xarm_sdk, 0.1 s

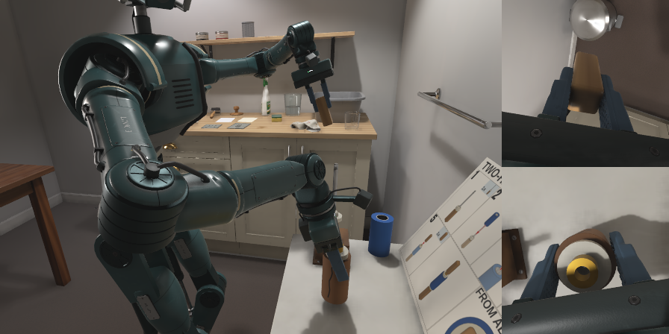R 470 -246 900, 35 -1 -94, -4 -100 -1, 51. L 473 163 1149, 32 -5 -95, -93 18 -32, 27. Base. Camera 365 -767 1291, -11 94 -34, 99 10 -4
right.set_servo_cartesian([469.8, -245.7, 900.3, -179.5, -20.6, -2.4])
right.set_gripper_position(398)
left.set_servo_cartesian([472.7, 163.0, 1149.0, -161.1, 0.6, -100.9])
left.set_gripper_position(210)
base.move(0.0, 0.0, 0.0)

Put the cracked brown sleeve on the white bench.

right.set_servo_cartesian([469.8, -245.7, 887.3, -179.5, -20.6, -2.4])
right.set_gripper_position(340)
left.set_servo_cartesian([472.6, 163.1, 1149.2, -161.1, 0.6, -100.9])
left.set_gripper_position(148)
base.move(-0.1, 0.2, 0.0)
